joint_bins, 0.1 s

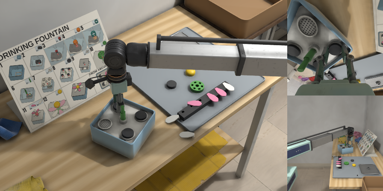R joints 41 92 256 256 0 -92 -17, 781 -638 92, 0 0 -100, -40 -91 0, 37. Torso joints 596. Base. Camera 1320 125 1109, -45 -52 -72, -76 65 0

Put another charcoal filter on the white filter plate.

128 128 128 128 128 128 128 137 128 128 128 128
